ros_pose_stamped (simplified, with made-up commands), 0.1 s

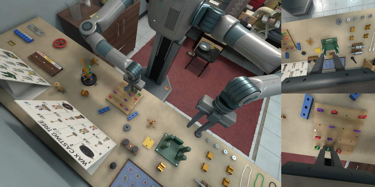R 507 73 882, -14 0 -99, 0 -100 0, 21. L 605 455 1120, 26 0 -96, 0 100 0, 35. Base. Camera 906 287 1696, -44 -18 -88, -58 81 12
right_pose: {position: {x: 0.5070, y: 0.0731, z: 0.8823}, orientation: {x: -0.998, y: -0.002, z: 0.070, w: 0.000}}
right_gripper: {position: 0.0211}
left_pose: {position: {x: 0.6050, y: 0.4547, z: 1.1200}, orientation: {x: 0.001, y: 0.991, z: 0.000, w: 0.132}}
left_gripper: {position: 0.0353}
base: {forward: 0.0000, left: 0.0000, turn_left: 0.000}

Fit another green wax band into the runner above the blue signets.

right_pose: {position: {x: 0.5072, y: 0.0732, z: 0.8926}, orientation: {x: -0.998, y: -0.002, z: 0.069, w: 0.001}}
right_gripper: {position: 0.0001}
left_pose: {position: {x: 0.6051, y: 0.4546, z: 1.1199}, orientation: {x: 0.001, y: 0.991, z: 0.000, w: 0.132}}
base: {forward: 0.0000, left: -0.0001, turn_left: 0.000}
